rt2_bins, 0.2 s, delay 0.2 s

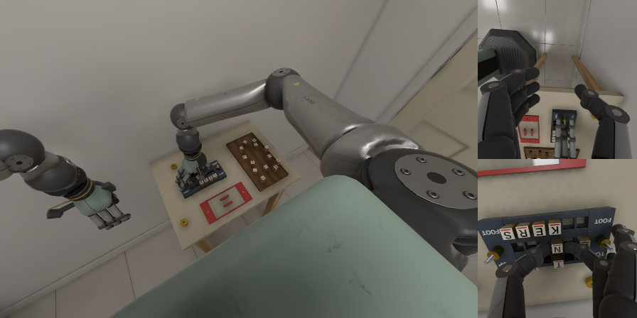R 512 -77 841, -1 6 -100, 1 100 6, 20, tips 0 -20 145, 23 82 143, 0 18 146, -23 84 143. L 471 200 948, 0 0 -100, 100 0 0, 52, tips 0 35 145, 23 -34 147, 0 -34 147, -23 -34 147. Base. Head -31 56. Camera 117 -36 1501, 48 -29 -83, -52 -85 0

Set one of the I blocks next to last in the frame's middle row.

0 123 117 143 128 128 123 213 128 128 128 128 129 127 128 128 128 128 132 125 128 128 128 128 128 128 151 128 128 128 128 128 128 128 128 128 128 128 128 128 128 128 128 128
